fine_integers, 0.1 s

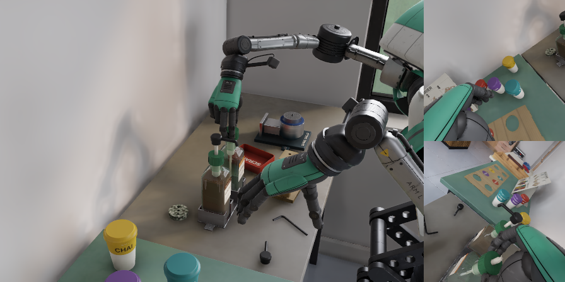R 562 33 206, -1 0 -100, 1 100 0, 31, tips 15 21 124, 24 67 125, 6 67 125, -10 43 55, -22 42 50. L 362 474 316, 0 0 -100, -100 0 0, 96, tips 15 12 123, 21 -106 124, 4 -106 125, -13 -107 122, -28 -104 102. Base. Camera 294 1093 818, 25 -83 -51, -96 -29 0
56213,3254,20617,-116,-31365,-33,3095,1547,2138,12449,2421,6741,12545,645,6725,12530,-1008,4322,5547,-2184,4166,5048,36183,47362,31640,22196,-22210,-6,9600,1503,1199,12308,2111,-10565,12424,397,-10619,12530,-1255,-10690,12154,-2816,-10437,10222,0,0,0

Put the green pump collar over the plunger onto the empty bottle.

56240,3267,19777,-130,-31380,-39,1596,1702,4039,12032,2254,5842,12272,601,5902,12259,-1022,4351,5525,-2110,4086,5117,36194,47363,31649,22201,-22213,0,9600,1503,1199,12308,2111,-10565,12424,397,-10619,12530,-1255,-10690,12154,-2816,-10437,10222,-1,1,2
